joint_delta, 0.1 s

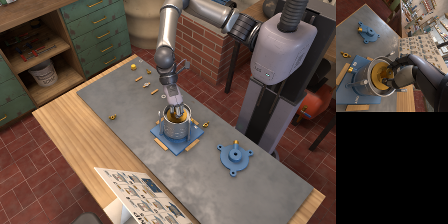R joints 132 56 45 109 -53 -44 -33, 472 -123 1019, -1 -2 -100, 43 90 -2, 26, tips 12 20 105, 20 58 106, 6 59 106, -8 33 55. Torso joints 786. Base. Camera 883 305 1755, -41 -47 -78, -73 68 -3

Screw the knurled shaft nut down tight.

R359442629335656270080499t500501500i500500500m500500500r500500500 B500500500
